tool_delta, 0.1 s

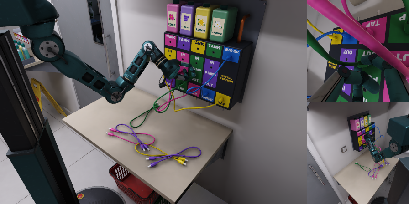R 172 488 920, 87 48 12, 4 -32 95, 23, tips 0 29 106, 14 8 150, -12 7 149. Base. Camera 1713, -1 56 83, 100 2 0

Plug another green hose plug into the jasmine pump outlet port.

R501504503500500500485t500500499i478487485m521488485 B500500500
